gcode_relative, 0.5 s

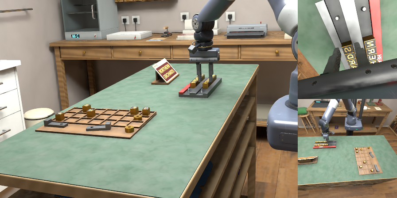R 482 -301 914, 0 -6 -100, 100 8 0, 33. Base. Camera 13 1096 1243, 45 -86 -26, -89 -45 -6

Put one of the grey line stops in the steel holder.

G91 G1 X24.6 Y89.8 Z12.4 A0.8 B0.0 C18.9 S36.0
